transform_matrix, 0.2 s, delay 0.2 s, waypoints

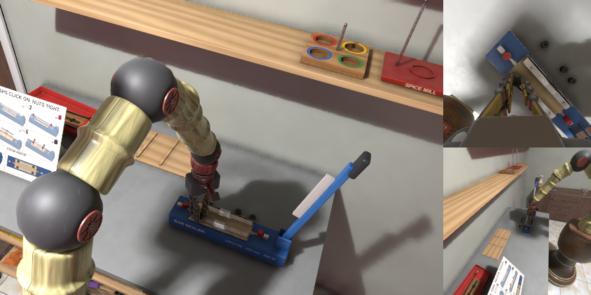R 564 -18 99, 0 0 -100, 81 -59 0, 19. Base. Camera -122 -318 1081, 69 26 -68, 43 -90 9
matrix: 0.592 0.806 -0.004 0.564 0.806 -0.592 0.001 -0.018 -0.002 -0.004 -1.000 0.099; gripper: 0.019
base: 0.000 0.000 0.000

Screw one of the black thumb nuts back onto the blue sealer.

matrix: 0.997 -0.071 -0.003 0.565 -0.071 -0.997 0.003 -0.016 -0.004 -0.003 -1.000 0.099; gripper: 0.009
base: 0.000 -0.001 0.000
